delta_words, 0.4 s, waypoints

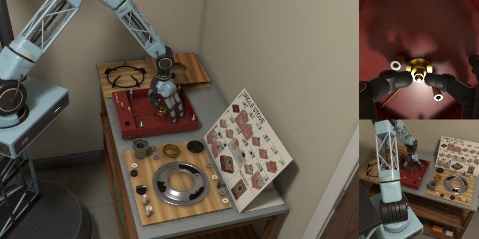R 10 1205 1461, 0 100 0, 82 0 -57, 18, tips 0 -23 157, 30 94 177, 0 18 159, -30 96 176. Base. Camera 1247, 5 65 75, 100 -8 0

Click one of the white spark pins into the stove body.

R up 11 near 1 tipaway 0 open 4t500499501i500518491m500503501r500518490
